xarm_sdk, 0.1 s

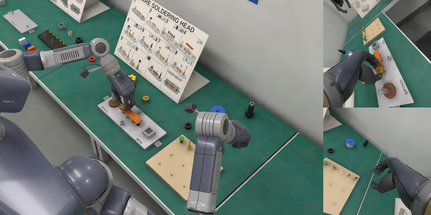R 478 -395 192, 0 0 -100, 97 -26 0, 30, tips 15 24 124, 24 69 125, 6 69 125, -10 40 66, -22 39 59. L 540 55 57, 0 0 -100, 15 99 0, 18, tips 14 -30 124, 23 -64 126, 6 -63 124, -10 -43 56, -22 -41 51. Base. Camera -175 -587 1097, 56 37 -74, 54 -84 0
right.set_servo_cartesian([478.2, -394.7, 191.7, -179.8, 0.0, 75.0])
right.set_gripper_position(265)
right.move_thumb(15.1, 24.3, 124.1)
right.move_index(24.1, 69.2, 125.5)
right.move_middle(5.9, 69.2, 125.3)
right.move_ring(-9.8, 40.3, 65.9)
right.move_little(-21.7, 39.0, 59.4)
left.set_servo_cartesian([540.3, 55.1, 56.7, 180.0, -0.1, 171.2])
left.set_gripper_position(161)
left.move_thumb(14.3, -30.0, 124.1)
left.move_index(23.3, -63.7, 125.6)
left.move_middle(5.6, -62.6, 124.4)
left.move_ring(-9.8, -42.7, 56.0)
left.move_little(-21.8, -41.4, 51.2)
base.move(0.0, 0.0, 0.0)

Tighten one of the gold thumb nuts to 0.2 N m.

right.set_servo_cartesian([477.9, -394.8, 191.8, -179.8, -0.1, 75.0])
right.set_gripper_position(268)
right.move_thumb(14.4, 24.3, 124.1)
right.move_index(24.4, 69.8, 125.4)
right.move_middle(5.9, 69.7, 125.2)
right.move_ring(-9.9, 40.4, 65.7)
right.move_little(-21.5, 39.0, 59.4)
left.set_servo_cartesian([538.9, 55.1, 56.0, 180.0, -0.2, 144.7])
left.set_gripper_position(30)
left.move_thumb(16.6, -46.3, 119.1)
left.move_index(21.9, -53.5, 122.5)
left.move_middle(5.5, -57.5, 122.8)
left.move_ring(-9.8, -42.8, 55.7)
left.move_little(-21.5, -41.5, 51.3)
base.move(-0.1, 0.3, 0.0)
